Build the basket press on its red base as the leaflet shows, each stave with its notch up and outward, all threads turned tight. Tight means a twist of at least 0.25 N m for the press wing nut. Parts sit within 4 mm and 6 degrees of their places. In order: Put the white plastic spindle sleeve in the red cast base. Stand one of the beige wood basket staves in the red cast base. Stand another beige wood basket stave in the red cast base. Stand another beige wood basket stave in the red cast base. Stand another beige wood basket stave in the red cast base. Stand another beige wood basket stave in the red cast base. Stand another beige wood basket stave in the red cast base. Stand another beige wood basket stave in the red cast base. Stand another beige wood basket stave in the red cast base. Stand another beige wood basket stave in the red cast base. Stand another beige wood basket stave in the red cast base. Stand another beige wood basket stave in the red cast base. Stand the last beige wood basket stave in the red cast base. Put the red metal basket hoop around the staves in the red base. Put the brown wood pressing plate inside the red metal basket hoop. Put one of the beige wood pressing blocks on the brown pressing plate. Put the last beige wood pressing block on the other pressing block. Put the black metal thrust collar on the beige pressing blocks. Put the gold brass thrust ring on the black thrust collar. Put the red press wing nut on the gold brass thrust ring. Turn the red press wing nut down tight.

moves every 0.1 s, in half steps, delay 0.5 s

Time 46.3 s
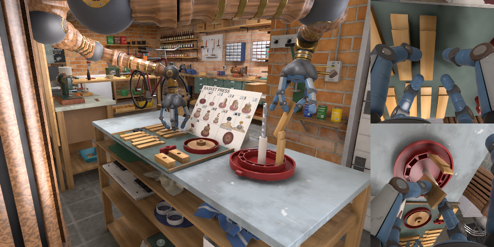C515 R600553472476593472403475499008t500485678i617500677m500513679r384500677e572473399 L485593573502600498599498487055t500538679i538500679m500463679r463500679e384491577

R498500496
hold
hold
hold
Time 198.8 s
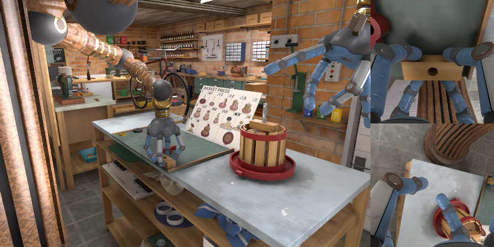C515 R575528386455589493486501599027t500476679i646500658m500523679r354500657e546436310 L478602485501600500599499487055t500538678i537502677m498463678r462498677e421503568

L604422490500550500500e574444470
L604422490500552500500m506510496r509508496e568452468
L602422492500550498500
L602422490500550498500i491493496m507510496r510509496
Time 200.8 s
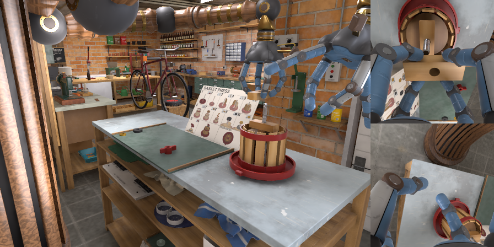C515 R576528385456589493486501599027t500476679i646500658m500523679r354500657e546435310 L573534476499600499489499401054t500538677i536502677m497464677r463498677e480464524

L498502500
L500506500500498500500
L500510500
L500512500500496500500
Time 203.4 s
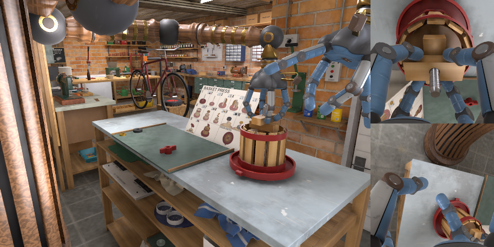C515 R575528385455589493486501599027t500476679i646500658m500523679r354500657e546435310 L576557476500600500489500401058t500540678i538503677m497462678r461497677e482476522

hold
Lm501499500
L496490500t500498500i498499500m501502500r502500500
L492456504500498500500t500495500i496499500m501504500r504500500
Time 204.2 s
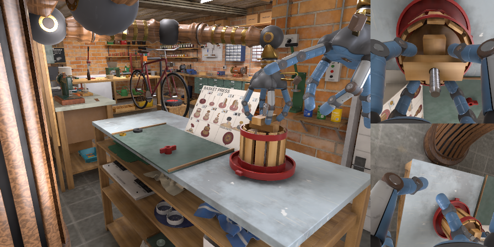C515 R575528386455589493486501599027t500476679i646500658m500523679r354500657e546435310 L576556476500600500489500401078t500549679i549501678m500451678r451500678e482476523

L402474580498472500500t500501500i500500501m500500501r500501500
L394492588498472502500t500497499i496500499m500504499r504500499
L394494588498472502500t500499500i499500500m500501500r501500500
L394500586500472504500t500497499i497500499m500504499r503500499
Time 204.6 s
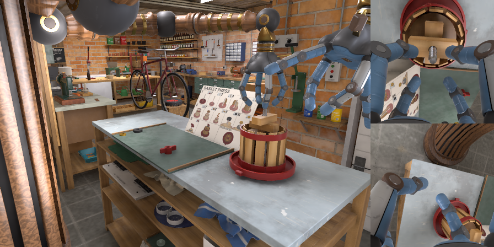C515 R576528385455589493486500599027t500476679i646500658m500523679r354500657e546435310 L569538481501600500501500400067t500543679i544500678m500456678r456500678e476465531

L394508584500472504500t500495499i492500498m500508498r507500498
L394516584498472502500t500501501i499500501m500500501r500500501
L396524584498472502500t500499500i498500500m500502500r501500500
L398536584500472502500t500503501i503500502m500496502r497500502
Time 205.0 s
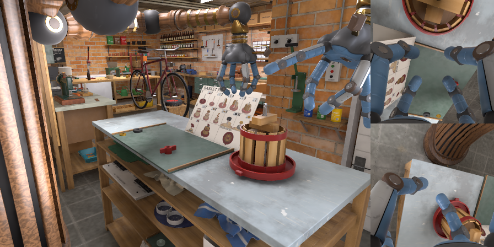C515 R575528386455589493486500599027t500476679i646500658m500523679r354500657e546436310 L547534500502600500522500402061t500540678i542500678m500459678r459500678e455462553

L398544584500472502500r498500501
L400548582498472502500
L400548580500472502500t500501500i501500500e392534530
L400548580500472502500m500499500e394530522
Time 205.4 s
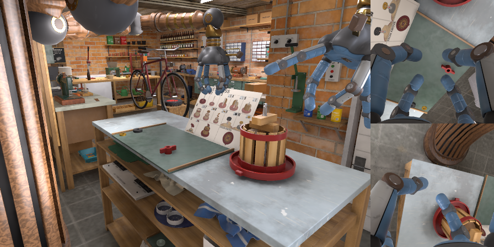C515 R575528385455589493486500599027t500476679i646500658m500523679r354500657e546436310 L525538518501600500542499409057t500539679i539500678m500462678r461500678e432463568

L400548578500472502500e392526516
L402548580500472502500e394522508
L402550580500472500500e396524502
L400548580500472500500
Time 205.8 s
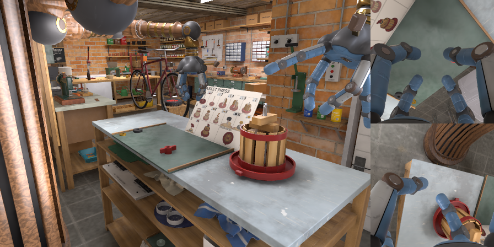C515 R575528386455589493486500599027t500476679i646500658m500523679r354500657e546436310 L503548536501600500561500420060t500540679i540500679m500460679r460500679e406468576

L402546580500472500500
L400552578500474502500
L402548580502474500500
L402548580502472500500
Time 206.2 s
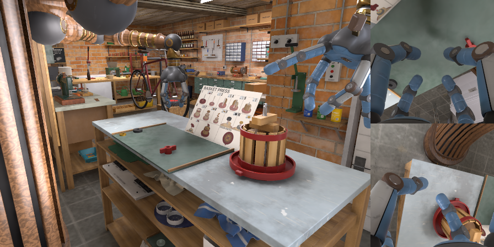C515 R575528385455589493486500599027t500476679i646500658m500523679r354500657e546436310 L482560554501600500576499435061t500540679i540500679m500459679r459500679e381473578

L402548580500472500500e418528474
L406550576500472500500e430530474
L412554570502474500500e444528476
L424558560502476502500e458530480
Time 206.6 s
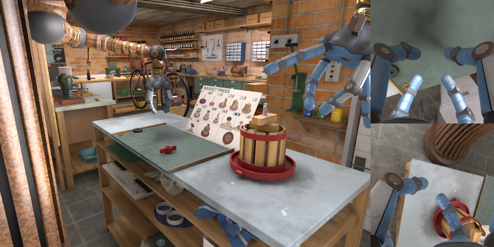C515 R575528386456589493486500599027t500476679i646500658m500523679r354500657e546436310 L460570572501600500588499453061t500540679i540500679m500459679r459500679e358477575

L438562550502478502500
L454554536502484500500
L470538522502490500500
L484518510502494500500
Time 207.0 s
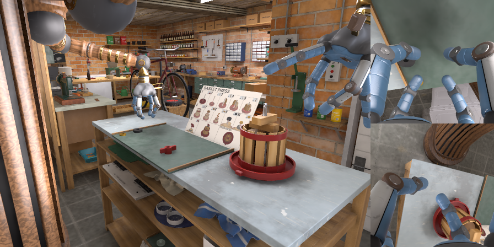C515 R575528386456589493486501599027t500476679i646500658m500523679r354500657e546436310 L440582589501600499596499472062t500540679i540500679m500459679r459500679e341483569

hold
hold
L500498498
hold
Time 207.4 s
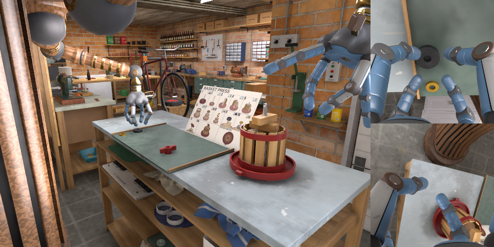C515 R575528386456589493486501599027t500476679i646500658m500523679r354500657e546436310 L429594598501600499599499485062t500540679i540500679m500459679r459500679e335489566

hold
L500498498
hold
L500498498
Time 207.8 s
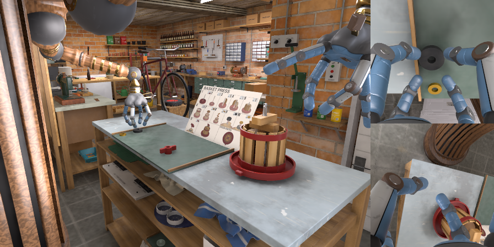C515 R575528386456589493486501599027t500476679i646500658m500523679r354500657e546436310 L429595598501600500599500486062t500540679i540500679m500459679r459500679e335490566

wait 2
L498510496
L498522496
L498528498
L498526498498500502500
L498520496
L498512496
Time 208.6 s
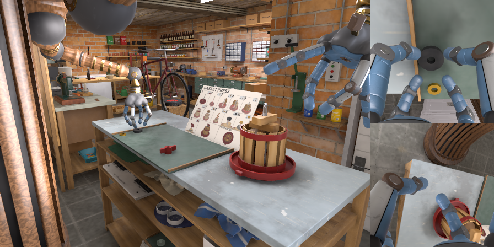C515 R575528386456589493486501599027t500476679i646500658m500523679r354500657e546436310 L429595598501600500599500486062t500540679i540500679m500459679r459500679e335490566

L498510496
L500512496t500498500i498500500m500503500r503500500
Lt500496500i501500500m500505500r505500500
L498506498500500498500t500496500
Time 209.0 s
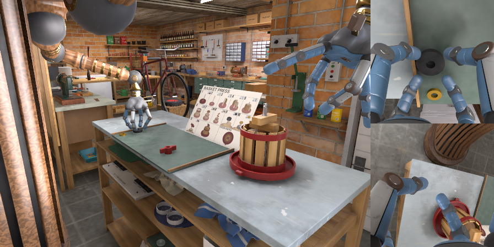C515 R575528386456589493486501599027t500476679i646500658m500523679r354500657e546436310 L429601597500600499599500486062t500540679i540500679m500459679r459500679e337493566

Lt500496500m501500500r505500500
Lt500496500r505500500
Lt500496500m500498500r505500500
Lt500496500r505500500
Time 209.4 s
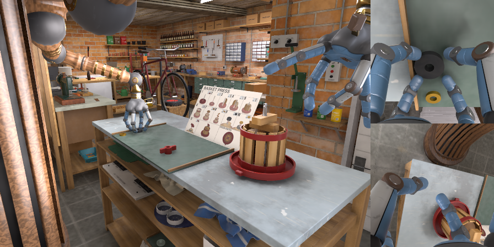C515 R575528386456589493486501599027t500476679i646500658m500523679r354500657e546436310 L429603597499600500599501486058t500539679i539501678m500461679r461500679e338494566

Lt500496500r505500500
Lt500501500r502500500
Lt500496498i493500498m500508497r507501497
Lt500491496i485500495m500517494r514501493
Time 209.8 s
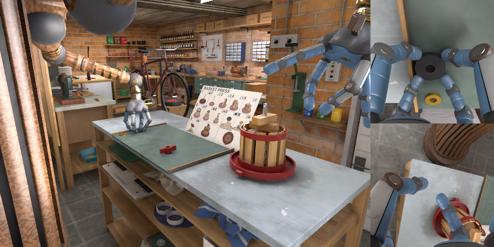C515 R575528386456589493486501599027t500476679i646500658m500523679r354500657e546436310 L429603597500600500599500486052t500534679i540501678m500462679r466500679e337495566

Lt500486493i480499492m500522491r521500489
L498494500m500519492r520500490
L502464496t500487494
L512430488
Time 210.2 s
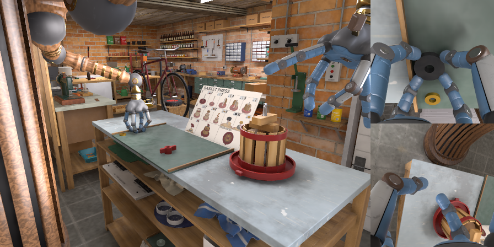C515 R575528386456589493486501599027t500476679i646500658m500523679r354500657e546436310 L429603596500600499599500486051t500533679i540501678m500462679r469500679e337495566

L544424462r518500491e524468516
L578438432e550486524
L596450418
L600454416
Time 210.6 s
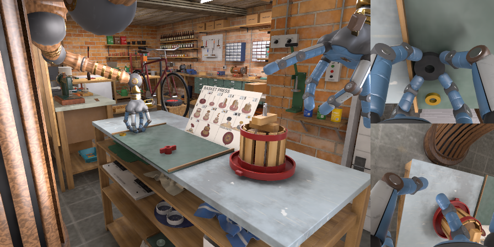C515 R575528386456589493486501599027t500476679i646500658m500523679r354500657e546436310 L430601596500600499599500486047t500531678i538501678m500464678r471500678e336493566

L600454416
L598454416
L596454414e602500522
L596452414
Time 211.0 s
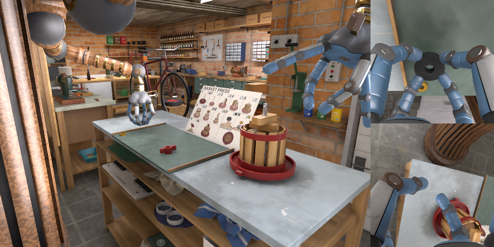C515 R575528386456589493486501599027t500476679i646500658m500523679r354500657e546436310 L441588587500600500599500486047t500531678i538501678m501464678r471500678e345488570

L598454416
L598454418
L598454416m498519492r518501491
L598454416
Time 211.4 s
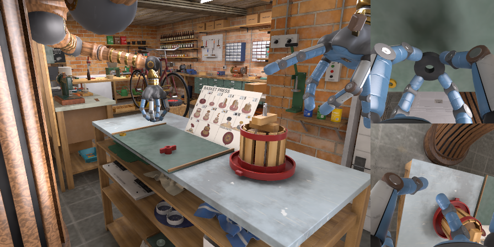C515 R575528386456589493486501599027t500476679i646500658m500523679r354500657e546436310 L464578568500600500599500486047t500531678i538501678m501464678r471500678e365486576

L596454416
L596454416e624492478
L596452416
L596452418
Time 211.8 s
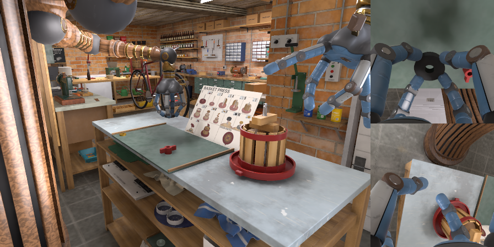C515 R575528386456589493486501599027t500476679i646500658m500523679r354500657e546436310 L486568550500600500599500486047t500531678i538501678m501464678r471500678e390482578

L596454418
L596454416
L596452416
L596452418
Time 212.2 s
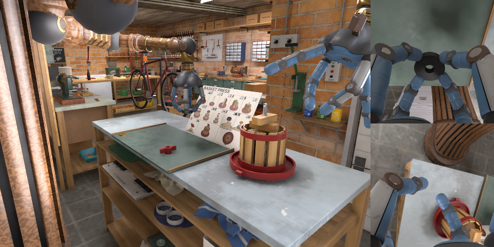C515 R576528385456589493486501599027t500476679i646500658m500523679r354500657e546436310 L508559531500600500599500486047t500531678i538501678m500464678r471500678e417479574

L594454418
L596454418e600484418
L594456418e600488408
L592460420
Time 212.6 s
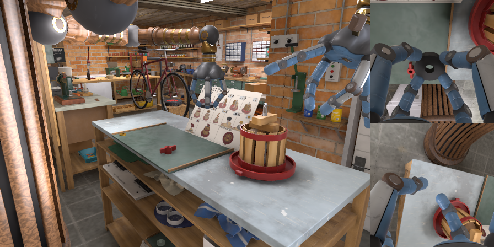C515 R576528385456589493486501599027t500476679i646500658m500523679r354500657e546436310 L534547510499600500599501486047t500531678i538501678m500464678r471500678e443474562

L584474428
L572492436
L554504454
L536508470
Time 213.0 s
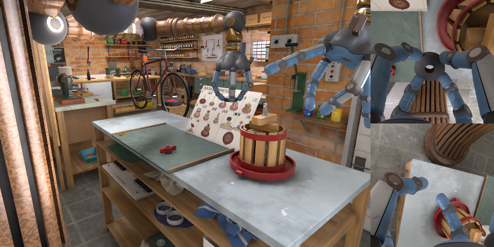C515 R575528385456589493486501599027t500476679i646500658m500523679r354500657e546436310 L553539494499600499599501486047t500531678i538501678m500464678r471500678e465469544

L514506488
Li482500492
hold
L496496502
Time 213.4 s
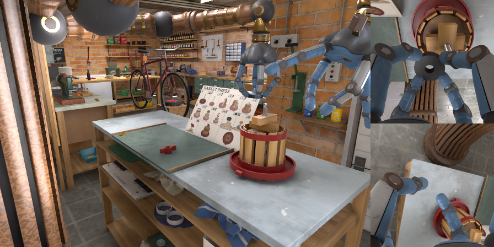C515 R576528385456589493486501599027t500476679i646500658m500523679r354500657e546436310 L571535478499600499599501486047t500531678i538501678m500464678r471500678e480468526

hold
L498500498
L500504498
L500508498502500498500
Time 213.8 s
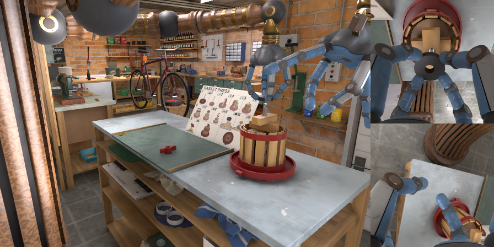C515 R575528386456589493486501599027t500476679i646500658m500523679r354500657e546435310 L575537475500600500599500486047t500531678i538501678m500464678r471500678e481469524

L498510498
L496514498
L496518500
L496528500
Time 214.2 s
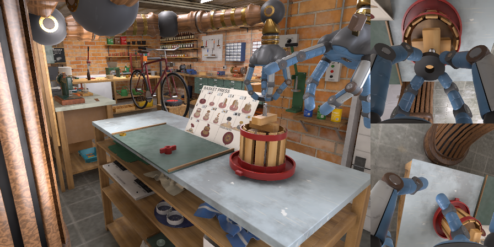C515 R575528385455589493486500599027t500476679i646500658m500523679r354500657e546436310 L575537475500600500599500486047t500531678i538501678m500464678r471500678e481469523

L496538502
L496538500
L496530500
L496520500
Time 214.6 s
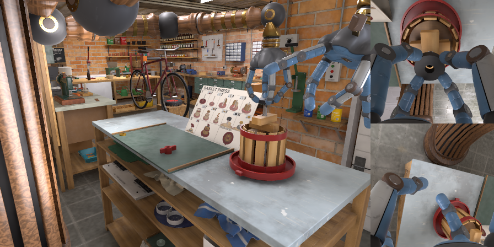C515 R575528385456589493486501599027t500476679i646500658m500523679r354500657e546436310 L576541475501600500599499486047t500531678i537501677m500464678r471500678e482471523

L496510502
hold
hold
Lt500488495i481500492r517500492
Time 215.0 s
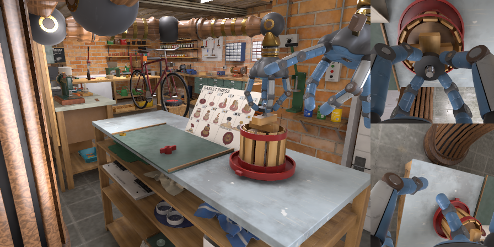C515 R576528385456589493486501599027t500476679i646500658m500523679r354500657e546436310 L576549475501600500599499486047t500531678i537501677m500464678r471500678e482475523

hold
L498498500t500491496i486500494m499514494r513500494
Lt500497498i495500498m500505498r505500498
Lt500501500i501500500m500499500r499500500
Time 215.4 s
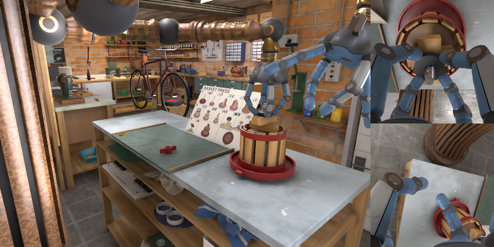C515 R575528385456589493486501599027t500476679i646500658m500523679r354500657e546436310 L576551475501600500599499486047t500531678i537501677m500464678r471500678e482476523

L496496500t500501500i501500500m500499500
Lt500502500i502500500m500499500r499500500
Lt500502500i502500500m500498500r498500500
Lt500507500i506500500m500494500r493500500
Lt500509500i508500500m500492500r488500499
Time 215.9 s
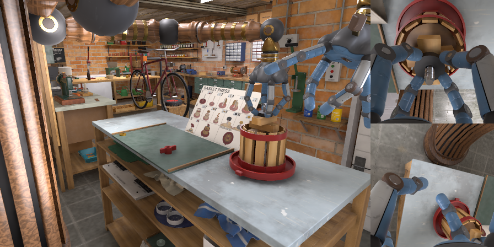C515 R575528385456589493486501599027t500476679i646500658m500523679r354500657e546436310 L576551475501600500599499486050t500532678i539501678m500463678r469500679e482476523

Lt500508500i506500501m500494500r490500500
Li502500501m500498500
Li498499501m500501501
Lm500502500
L496496500t500501500
L496484500
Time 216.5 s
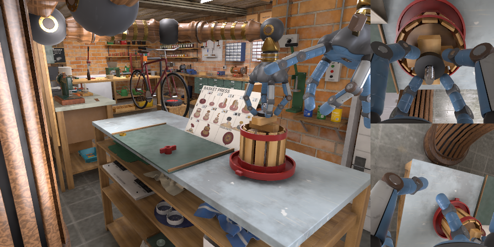C515 R575528386456589493486501599027t500476679i646500658m500523679r354500657e546436310 L576551475501600501599499486067t500541678i546501678m500455678r459500678e482476523

L496470502i499500500
L490452504
L484440508
L484442512
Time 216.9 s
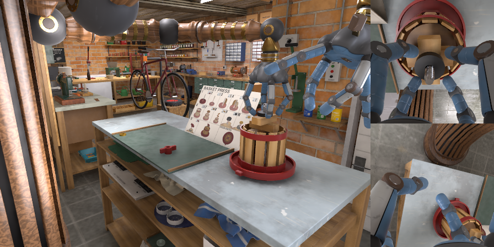C515 R575528385456589493486501599027t500476679i646500658m500523679r354500657e546436310 L576551475501600501599499486067t500543678i545500679m500456679r457500679e482476523

L484456510
L488474506
hold
hold
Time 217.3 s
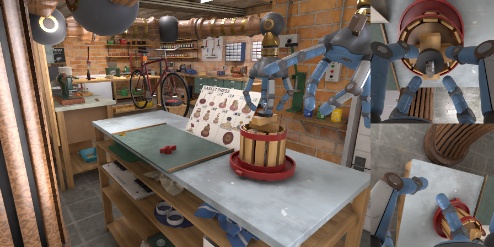C515 R576528385455589493486500599027t500476679i646500658m500523679r354500657e546436310 L575542476501600501599499486068t500544678i544500679m500456679r457500679e481471525

L496500500
Lt500500501i501500500m500499501r499500501
Lt500510504i514500504m500490503r486500504
Lt500526506i547500505m500469506r452500505
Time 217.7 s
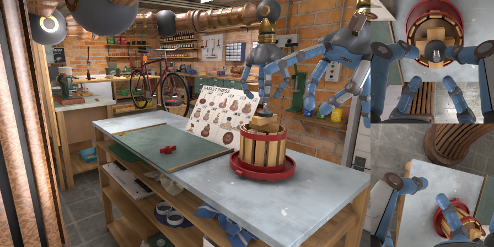C515 R575528386456589493486501599027t500476679i646500658m500523679r354500657e546436310 L573536477501600501599499486068t500544678i544500679m500456679r457500679e479467526

Lt500549504i577500493m500448503r422500493
Lt500555497i584500478m500449498r416500478
Lt500538495i560500474m500461494r440500474
Lt500520495
